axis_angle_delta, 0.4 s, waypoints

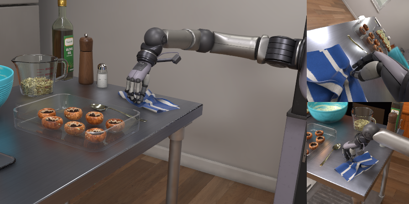R 505 -468 952, 0 0 -100, 100 -3 0, 6, tips 13 29 105, 18 48 106, 3 47 106, -11 43 103. Camera 1538 162 1328, -83 -47 -30, -50 86 5

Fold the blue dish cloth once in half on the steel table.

position: -2.8 -0.7 5.3; rotation: 0.01 0.00 -1.00 15.2; gripper: 3.0; thumb: 0.0 -1.1 -0.1; index: 0.0 1.2 0.0; middle: 0.0 1.4 0.0; ring: 0.1 1.8 -0.1
